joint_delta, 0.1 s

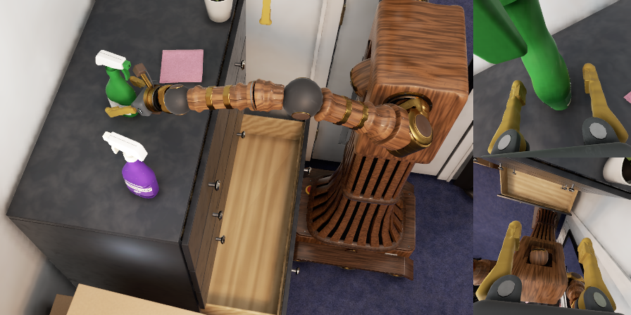R joints 155 -13 34 46 -4 -105 35, 432 8 1060, 0 0 -100, 0 -100 0, 100. L joints 127 10 8 54 39 -20 -59, 784 244 903, 84 -27 -47, -30 -95 0, 100. Torso joints 441. Camera 328 1025 2047, 10 -49 -87, -99 -17 -1

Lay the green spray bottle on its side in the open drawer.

L502498497502500501504460
